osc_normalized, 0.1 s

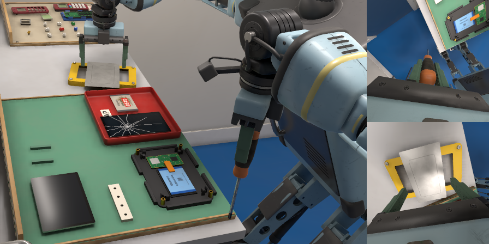R 423 -520 61, -3 0 -100, -97 25 3, 110. L 361 220 248, 0 -1 -100, -64 -77 1, 29. Base. Camera 758 813 708, -36 -78 -52, -93 35 13

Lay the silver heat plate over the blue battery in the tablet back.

[0.002, -0.001, -0.022, 0.000, 0.000, 0.000, -1.00, 0.000, 0.000, 0.000, 0.000, 0.000, 0.000, 1.00, 0.000, 0.000, 0.000]
